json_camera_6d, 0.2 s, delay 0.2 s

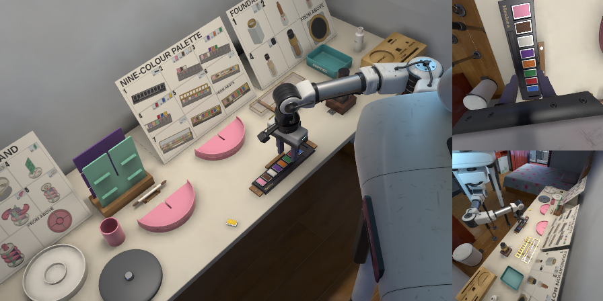R 184 9 1396, 10 65 75, -74 -46 50, 39. Base. Camera 1909, -11 -65 -75
{"arm": {"position": [0.184, 0.009, 1.396], "rotation": [-0.668, 0.607, -0.431, -0.737, -0.459, 0.496], "gripper": 0.039}, "base": [0.000, 0.000, 0.000]}

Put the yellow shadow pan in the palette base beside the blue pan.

{"arm": {"position": [0.116, 0.068, 1.345], "rotation": [-0.538, 0.675, -0.504, -0.836, -0.353, 0.420], "gripper": 0.039}, "base": [0.000, 0.000, 0.000]}
